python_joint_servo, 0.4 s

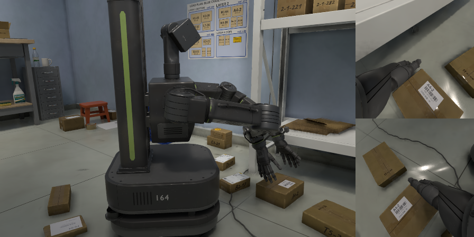R joints 81 -2 -112 82 -121 81 51, 519 60 172, 74 24 -63, -33 -68 -65, 31, tips 58 74 73, 28 114 88, 4 121 94, -18 115 89, -40 96 77. L joints 86 31 -120 73 -82 33 -104, 599 119 158, -23 -60 -77, -82 -31 48, 31, tips 57 -74 73, 28 -113 88, 5 -122 93, -18 -114 89, -40 -97 78. Torso joints 57. Base. Camera 33 -1064 673, 3 97 -22, 100 -4 -3
right.servo_j([1.409, -0.031, -1.951, 1.432, -2.107, 1.410, 0.894])
right.gripper.move(0.031)
right.move_thumb(0.058, 0.074, 0.073)
right.move_index(0.028, 0.114, 0.088)
right.move_middle(0.004, 0.121, 0.094)
right.move_ring(-0.018, 0.115, 0.089)
right.move_little(-0.040, 0.096, 0.077)
left.servo_j([1.508, 0.542, -2.092, 1.279, -1.428, 0.582, -1.808])
left.gripper.move(0.031)
left.move_thumb(0.057, -0.074, 0.073)
left.move_index(0.028, -0.113, 0.088)
left.move_middle(0.005, -0.122, 0.093)
left.move_ring(-0.018, -0.114, 0.089)
left.move_little(-0.040, -0.097, 0.078)
torso.move(0.057)
base.move(0.000, 0.000, 0.000)

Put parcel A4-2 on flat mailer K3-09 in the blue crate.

right.servo_j([1.185, -0.047, -1.902, 1.263, -2.309, 1.372, 0.832])
right.move_middle(0.004, 0.122, 0.094)
right.move_ring(-0.018, 0.114, 0.090)
left.servo_j([1.337, 0.460, -2.069, 1.087, -1.398, 0.502, -1.923])
left.move_index(0.027, -0.114, 0.088)
left.move_little(-0.039, -0.096, 0.077)
base.move(0.000, 0.000, -0.001)
